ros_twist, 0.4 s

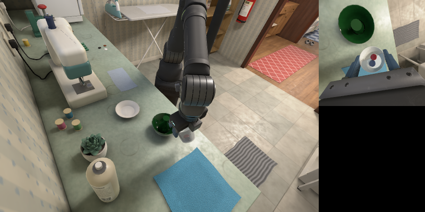R -64 540 115, -9 -20 -98, -75 -63 20, 65. Camera 32 876 565, 1 -69 -73, -98 -15 12

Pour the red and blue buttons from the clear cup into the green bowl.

twist: {linear: {x: 0.024, y: -0.019, z: -0.013}, angular: {x: 0.39, y: 0.54, z: 0.00}}
gripper: {position: 0.060}
